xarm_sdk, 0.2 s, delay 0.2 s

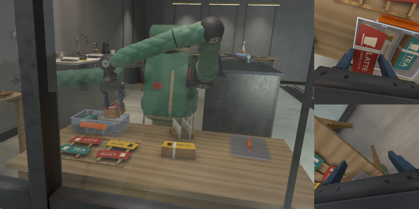R 762 -480 932, 0 0 -100, -54 -84 0, 110. L 602 -168 938, 0 14 -99, 1 -99 -14, 64. Base. Camera 1797 308 1271, -95 -20 -25, -22 97 4
right.set_servo_cartesian([761.7, -479.5, 932.1, -179.9, 0.3, -32.5])
right.set_gripper_position(850)
left.set_servo_cartesian([601.7, -167.7, 937.6, -171.9, 0.2, 0.4])
left.set_gripper_position(495)
base.move(0.0, 0.0, 0.0)

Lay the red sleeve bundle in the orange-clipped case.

right.set_servo_cartesian([762.2, -479.5, 931.6, -179.9, 0.3, -32.5])
left.set_servo_cartesian([600.8, -165.4, 895.1, -172.0, -0.1, 0.4])
left.set_gripper_position(456)
base.move(0.0, 0.1, 0.0)
